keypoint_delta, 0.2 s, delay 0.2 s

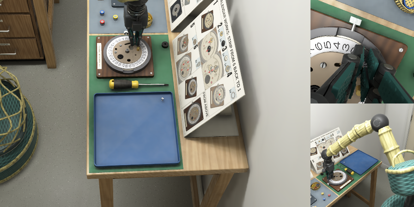R 14 1342 1117, 0 100 0, 99 0 13, 8. Camera 1396, 6 85 53, 100 -7 0

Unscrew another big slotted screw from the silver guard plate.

R490499492512500487478500513
